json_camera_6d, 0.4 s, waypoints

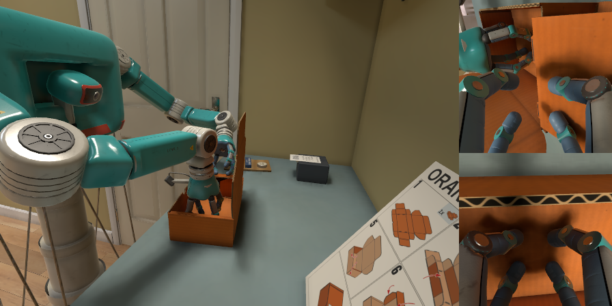R -61 170 627, 5 92 39, 80 -27 53, 35, tips 0 -25 124, 24 0 123, 0 24 123, -24 0 123. L -28 50 751, -8 77 -64, -61 47 64, 41, tips 0 25 122, 30 0 123, 0 -30 123, -29 0 124. Base. Camera 373, 2 -95 -30
{"right": {"position": [-0.061, 0.170, 0.627], "rotation": [-0.596, -0.285, 0.751, 0.801, -0.270, 0.534], "gripper": 0.035, "thumb": [0.000, -0.025, 0.124], "index": [0.024, 0.000, 0.123], "middle": [0.000, 0.024, 0.123], "ring": [-0.024, 0.000, 0.123]}, "left": {"position": [-0.028, 0.050, 0.751], "rotation": [-0.791, -0.437, -0.430, -0.607, 0.470, 0.640], "gripper": 0.041, "thumb": [0.000, 0.025, 0.122], "index": [0.030, 0.000, 0.123], "middle": [0.000, -0.030, 0.123], "ring": [-0.029, 0.000, 0.124]}, "base": [0.000, 0.000, 0.000]}

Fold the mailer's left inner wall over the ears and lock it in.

{"right": {"position": [-0.059, 0.177, 0.626], "rotation": [-0.602, -0.293, 0.743, 0.797, -0.271, 0.540], "gripper": 0.043, "thumb": [0.000, -0.033, 0.126], "index": [0.024, 0.000, 0.123], "middle": [0.000, 0.024, 0.122], "ring": [-0.023, 0.000, 0.123]}, "left": {"position": [-0.030, 0.049, 0.748], "rotation": [-0.786, -0.436, -0.438, -0.612, 0.453, 0.648], "gripper": 0.063, "thumb": [0.000, 0.047, 0.125], "index": [0.030, 0.000, 0.123], "middle": [0.000, -0.030, 0.123], "ring": [-0.032, 0.000, 0.124]}, "base": [0.000, 0.000, 0.000]}
